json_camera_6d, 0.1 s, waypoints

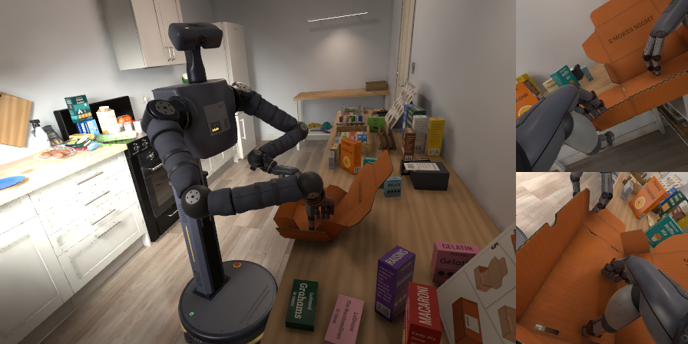R 191 170 927, 12 91 38, 40 -40 82, 90, tips 15 -6 124, 21 99 125, 4 99 125, -13 99 122, -28 99 105. L 158 80 1132, 44 90 2, -83 39 40, 30, tips 15 -24 124, 21 -70 125, 4 -70 125, -12 -70 122, -28 -72 109. Base. Camera 1401, -10 -92 -38
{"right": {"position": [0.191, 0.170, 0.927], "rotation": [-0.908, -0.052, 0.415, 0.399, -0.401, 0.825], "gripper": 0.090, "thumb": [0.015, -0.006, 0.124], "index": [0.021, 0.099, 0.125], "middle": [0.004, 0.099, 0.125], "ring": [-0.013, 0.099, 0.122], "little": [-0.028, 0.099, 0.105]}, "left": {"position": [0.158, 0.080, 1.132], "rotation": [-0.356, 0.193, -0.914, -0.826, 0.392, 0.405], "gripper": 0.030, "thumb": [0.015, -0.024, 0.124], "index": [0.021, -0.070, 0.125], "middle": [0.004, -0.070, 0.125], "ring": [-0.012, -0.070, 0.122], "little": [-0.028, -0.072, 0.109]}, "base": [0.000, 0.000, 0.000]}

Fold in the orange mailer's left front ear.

{"right": {"position": [0.191, 0.181, 0.932], "rotation": [-0.909, -0.061, 0.411, 0.400, -0.402, 0.824], "gripper": 0.075, "thumb": [0.015, 0.003, 0.125], "index": [0.021, 0.099, 0.126], "middle": [0.004, 0.098, 0.126], "ring": [-0.013, 0.099, 0.122], "little": [-0.028, 0.099, 0.105]}, "left": {"position": [0.176, 0.074, 1.122], "rotation": [-0.353, 0.185, -0.917, -0.826, 0.400, 0.398], "gripper": 0.030, "thumb": [0.015, -0.025, 0.124], "index": [0.021, -0.069, 0.125], "middle": [0.004, -0.069, 0.125], "ring": [-0.012, -0.068, 0.122], "little": [-0.028, -0.070, 0.109]}, "base": [0.000, 0.000, -0.001]}
